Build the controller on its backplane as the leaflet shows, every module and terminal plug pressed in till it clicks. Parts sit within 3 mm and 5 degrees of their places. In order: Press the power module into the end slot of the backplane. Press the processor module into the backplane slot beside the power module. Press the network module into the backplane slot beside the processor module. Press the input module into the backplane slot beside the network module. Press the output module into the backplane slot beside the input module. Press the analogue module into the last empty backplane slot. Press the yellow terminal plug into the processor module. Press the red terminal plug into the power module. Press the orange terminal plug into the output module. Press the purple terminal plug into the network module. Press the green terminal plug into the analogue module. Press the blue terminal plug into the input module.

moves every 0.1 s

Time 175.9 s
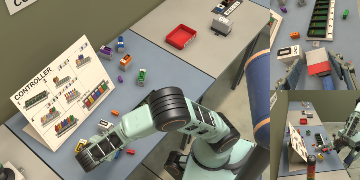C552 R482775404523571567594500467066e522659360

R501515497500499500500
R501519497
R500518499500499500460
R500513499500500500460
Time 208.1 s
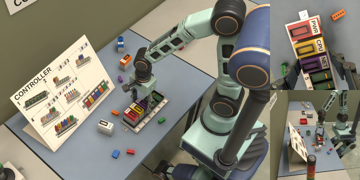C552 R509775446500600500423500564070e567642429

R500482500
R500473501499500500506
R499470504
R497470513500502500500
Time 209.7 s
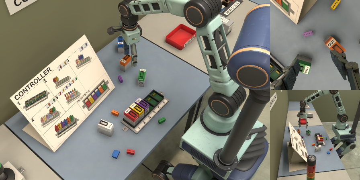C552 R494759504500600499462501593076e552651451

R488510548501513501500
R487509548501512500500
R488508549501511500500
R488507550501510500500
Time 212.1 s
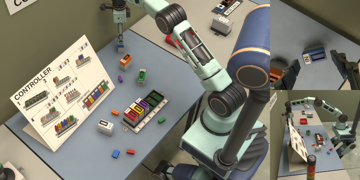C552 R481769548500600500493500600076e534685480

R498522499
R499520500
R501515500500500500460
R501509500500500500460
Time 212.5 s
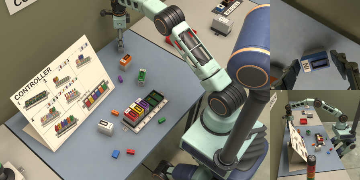C552 R480777548500600500493500600075e533688481

R500505500500500500460
R500503500500500500460
R500501500500500500460
R500501500501500500490
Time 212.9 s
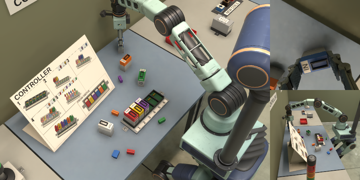C552 R481778548500600500493500600057e532688481

R500501500501500500490
R500502501500500500490
R500502501
hold
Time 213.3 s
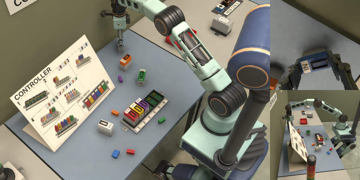C552 R481778548500600500493500600057e532688481

hold
R500489499500503500500
R500476497500507500500
R501463488501514501500
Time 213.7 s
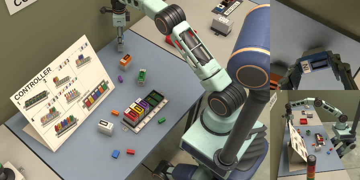C552 R481772547500600500501500600057e533686480

R503459478500521501500
R505461467500526500500
R507470459499529499500
R509479454499530500500
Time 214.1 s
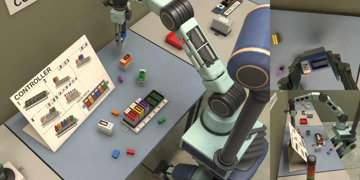C552 R483757532500600500540500592057e536670467

R512484451499532500500
R514488451499534500500
R514493452499534500500
R516496452499535500500
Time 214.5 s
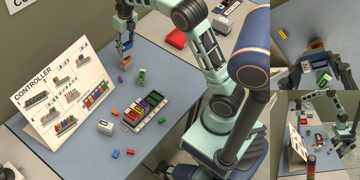C552 R490753511499600501579500561057e543655450

R517498452499536500500
R518501453499535499500
R519504453499535499500
R519506454499534500500
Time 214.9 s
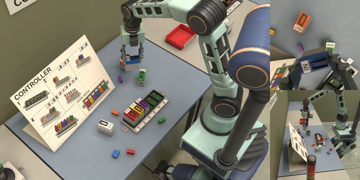C552 R498754490500600501599500512057e554647436

R519508454499534500500
R519511453499534500500
R519514453499532500500
R520516454499530500500
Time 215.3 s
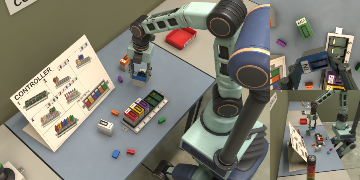C552 R507759470500600501593501464057e566642428

R519518455499527500500
R516516462499522500500
R513513472499516500500
R508509482499510500500
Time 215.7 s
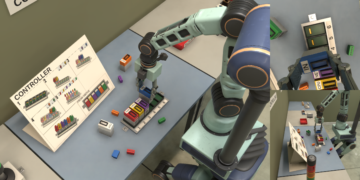C552 R514766455499600500579501439057e575640425

R505506489499505499500
R502503495
R501501498500501500500
hold
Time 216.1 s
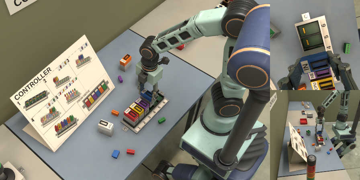C552 R515767453500600500577500436057e575640425

hold
R499504500
R499508499
R500510499
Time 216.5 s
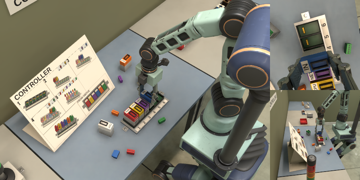C552 R515769453500600500577500436057e573640425

R500510499
R500510500
R500510500
R500510500
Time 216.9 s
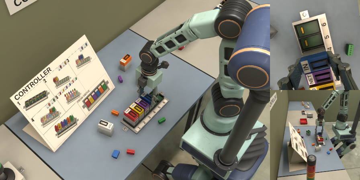C552 R515773453500600500577500436057e570641425

R500512500
R500514500
R500517500
R500515500
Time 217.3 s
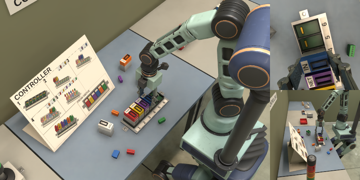C552 R515775453500600500577500436057e568641425

R500512500
R500506500
R500499500
R500498500
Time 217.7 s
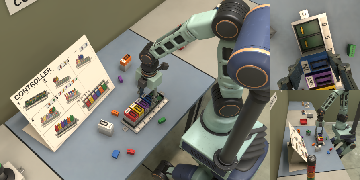C552 R515775453500600500577500436057e568641425

hold
hold
R500498500500500500513
hold
hold
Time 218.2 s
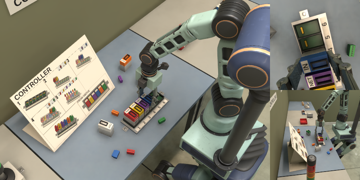C552 R515775453500600500577500436064e569641425

hold
hold
hold
R500494500
R500482500
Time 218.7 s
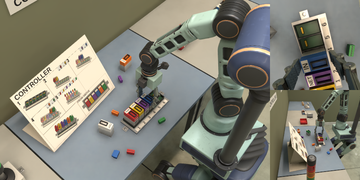C552 R515774453500600500577500436070e570641425

R500474501500498500506
R499472503500495500500
R495472511500489500500
R491473523500482499500
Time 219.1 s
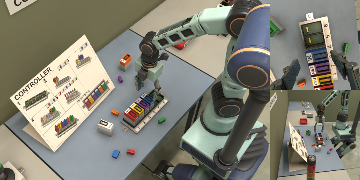C552 R514761455499600500582501443076e578640425

R487478534500475499500
R485487541500470499500
R484497544500468500500e464506506
R483504544500466500500
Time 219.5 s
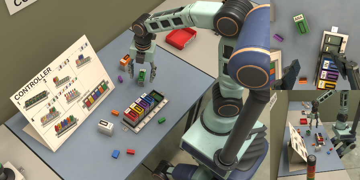C552 R508755469500600499597500476076e568641427

R483508542501465500500
R483511543501464500500
R483512543501464501500
R483513542501465501500
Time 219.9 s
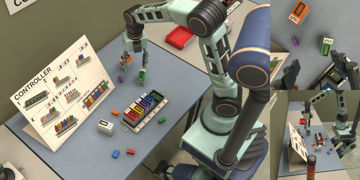C552 R499759490501600499594500534076e552647435

R483512543501466501500
R482512544501468500500
R484511540501473500500
R487509532501480501500
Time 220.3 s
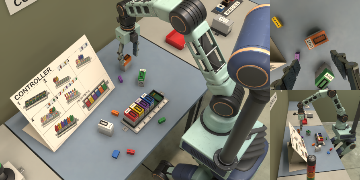C552 R491765508501600499569500573076e541656448

R491505523501486501500
R494503515501492501500
R496502508501496500500
hold
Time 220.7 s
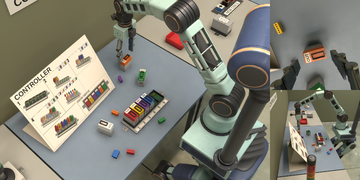C552 R488766516500600499557500582076e538660454

R499500500
R500500500500500501500
hold
hold
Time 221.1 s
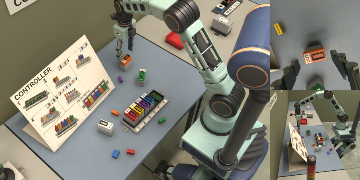C552 R488766516500600500557501582076e538660454

R500507499
R500515499
R500520499
R500521499501501499500
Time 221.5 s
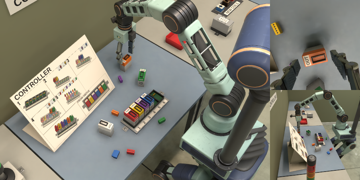C552 R488772516500600499557501582076e537662455

R501518500
R501514500500500500460
R500509500500500501460
R500505500500500500460
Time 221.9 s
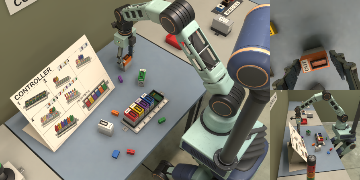C552 R488778515500600500558500582066e535664456

R500502500500500500460
R500501500500500500490
R500502500500500500490
R500502500500500500490
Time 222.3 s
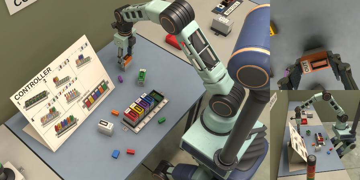C552 R488778515500600500557500582057e535664456

hold
hold
hold
R501489499500503500500
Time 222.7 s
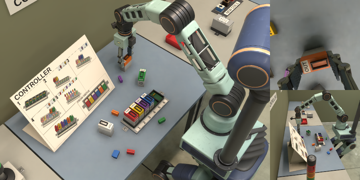C552 R488778515500600500558500582057e535664456

R502476497500507500500
R508463490500515500500
R514458481500524500500
R520460473500529500500
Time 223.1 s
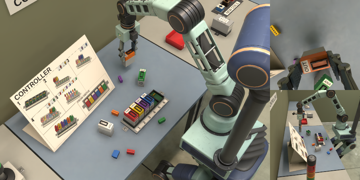C552 R493762510500600501578500563057e541656449

R524466467499532500500
R527473464499535500500
R528478462499536500500
R528486460499536500500
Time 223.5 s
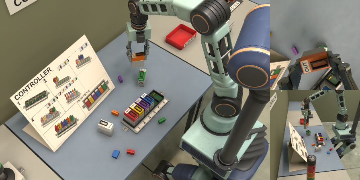C552 R505751494499600501599501515057e556646435

R528494458499536499500
R525505456499536499500
R522515456499535500500
R518524457499533500500
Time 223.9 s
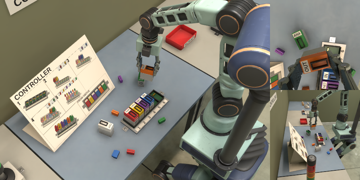C552 R514754478500600501595501469057e573641427

R515528458499530500500
R511526466499523500500
R508520475499516500500
R504514483499508500500
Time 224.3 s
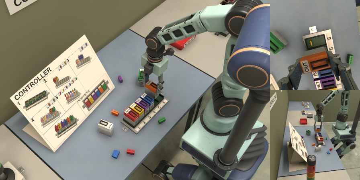C552 R520765462500600500577500437057e578640426

R503509489500503500500
R502505495
hold
hold
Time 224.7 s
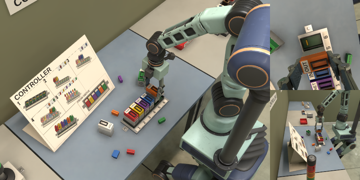C552 R521767460500600501577500436057e578640426

hold
R498504499
R497508499499500500500
R498510499
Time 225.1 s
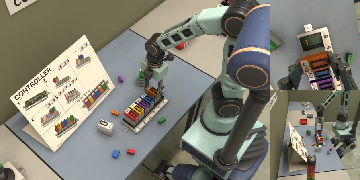C552 R520769460500600500577500436057e575640426

R499509500
R500509500
R500510500
R500511500
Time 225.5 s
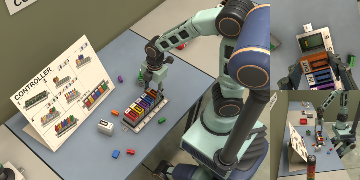C552 R520774460500600500576499436057e571641426

R499511500
R499513500
R499515500
R500513500
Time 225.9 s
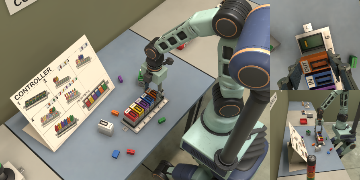C552 R520775460500600499577499436057e569641426

R500512500
R500506499
R500499499
R500498500
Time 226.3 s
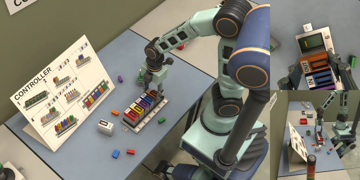C552 R520775460500600499577499436057e570641426

hold
hold
R500498500500500500513
hold
hold
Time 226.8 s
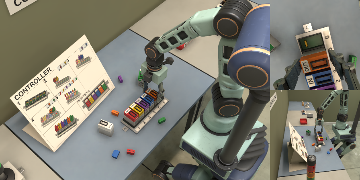C552 R520774460500600499577499436070e570641426

hold
R500493500
R500481499
R499471501500493500506
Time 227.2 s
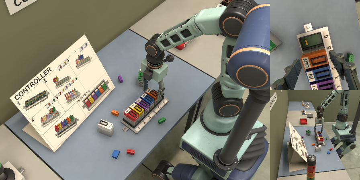C552 R520769460500600500577500437070e574640426

R498466505500480500500
R497469511500469500500
R495476517500463500500
R493485521500459499500
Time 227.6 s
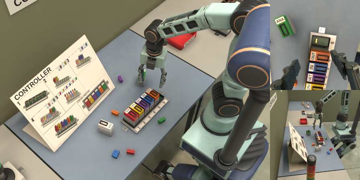C552 R518757465500600500598500479076e582640426

R492492524500458499500
R492499525500457500500
R492504524500457500500
R492508523501457500500e474504503
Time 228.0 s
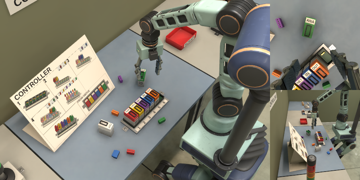C552 R515756476500600499591500542076e573641427

R492511523501456500500
R492513523501456500500
R493515524500457500500
R493514523500460500500
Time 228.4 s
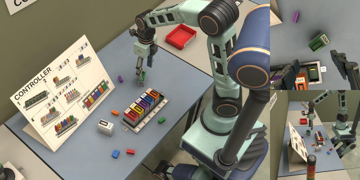C552 R511762486501600499547501588076e561643431

R493512520501468501500
R494509515501478501500
R496506511501486500500
R498504507500492500500
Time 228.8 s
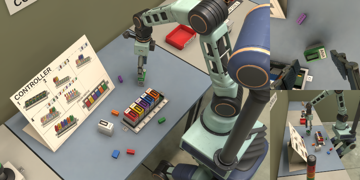C552 R509766492501600499518500598076e554646436

hold
R500500500500499500500
hold
hold
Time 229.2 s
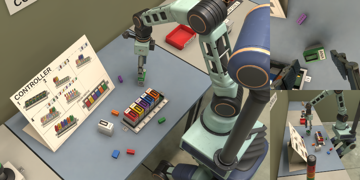C552 R509766492500600499516501599076e554647436

hold
R500507500
R500515499501501501500
R501521499
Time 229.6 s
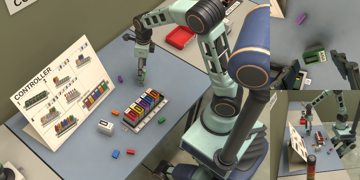C552 R509770492500600500517500599076e553647437

R501521500
R500519500
R500514500500500500460
R500509500500500500460
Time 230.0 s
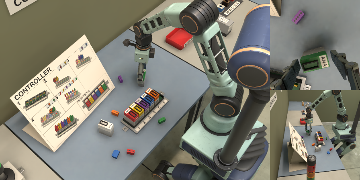C552 R509778492500600500517500599076e549649439

R500505500500500500460
R500502500
hold
R500500500500500500460
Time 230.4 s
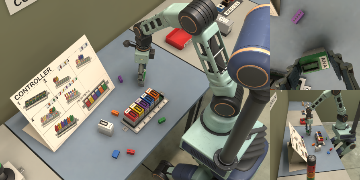C552 R509779492500600500517500599058e548650440

R500500500500500500460
R500500500500500500490
R500500500500500500490
R500500500500500500490
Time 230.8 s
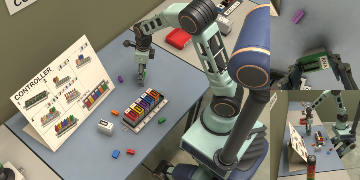C552 R509779492500600500517500599057e548650440

hold
hold
R500491499500498500500
R502482497500493500500
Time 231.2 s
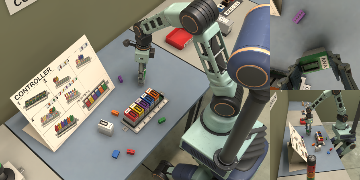C552 R509776491500600500515500599057e549649439

R507474491500483500500
R512472485500474500500
R517476478500467499500
R520484472500463499500
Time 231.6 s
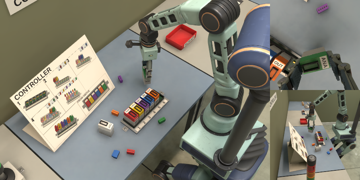C552 R514766485499600500480499598057e562644434

R522494469500462499500
R522501468499463500500
R519505471499470500500
R515506477500478499500
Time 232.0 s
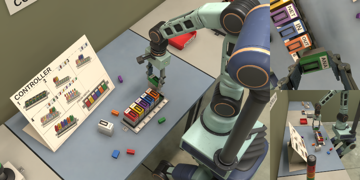C552 R524766471499600500430499571057e576640428

R510506483500486499500
R506504489499493500500
R503502494
hold
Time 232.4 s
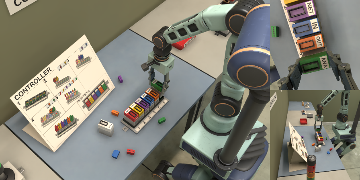C552 R527768467499600500423500564057e579640427

hold
hold
R499504499
R498508499500500499500
